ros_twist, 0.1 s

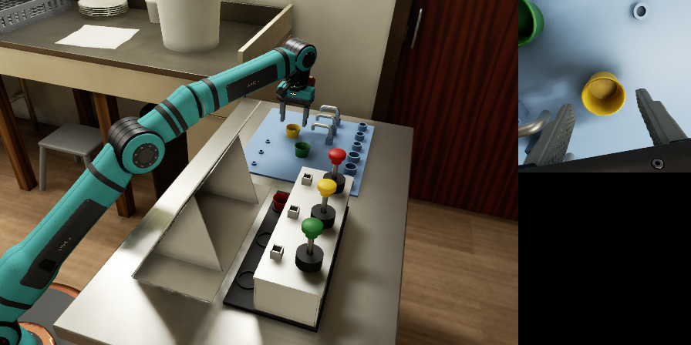R 250 981 68, -1 3 -100, -95 -32 0, 65. Base. Camera 980 -44 748, -53 62 -58, 75 66 3

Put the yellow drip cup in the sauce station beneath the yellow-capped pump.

twist: {linear: {x: -0.005, y: 0.001, z: -0.071}, angular: {x: 0.00, y: 0.00, z: 0.00}}
gripper: {position: 0.065}
cmd_vel: {linear: {x: 0.000, y: 0.000}, angular: {z: 0.00}}
